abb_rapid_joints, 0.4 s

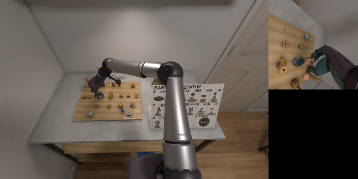R joints 0 64 58 68 -23 50 -112, 583 388 144, 49 24 -84, -73 65 -23, 19, tips 15 28 124, 24 63 126, 5 61 125, -10 43 56, -22 42 51. Torso joints 716. Base. Camera 22 153 759, 66 -2 -75, -3 -100 0
MoveAbsJ [0.3,63.6,58.3,67.7,-22.5,49.5,-111.9], vmax, fine, tool0;
g_MoveTo 19.0;
Set_thumb [15.4,28.0,124.3];
Set_index [24.0,63.4,125.5];
Set_middle [5.1,60.6,125.2];
Set_ring [-10.1,43.1,56.0];
Set_little [-21.9,41.9,51.1];
Set_torso [715.9];
Set_base [0.0,0.0,0.0];

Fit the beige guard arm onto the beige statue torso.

MoveAbsJ [4.2,59.2,56.2,71.0,-20.6,48.4,-104.4], vmax, fine, tool0;
g_MoveTo 4.1;
Set_thumb [18.3,52.0,116.1];
Set_index [21.7,48.3,120.2];
Set_middle [5.1,49.5,120.2];
Set_ring [-10.2,43.4,55.7];
Set_little [-21.5,41.9,51.1];
Set_base [0.0,-0.1,0.0];
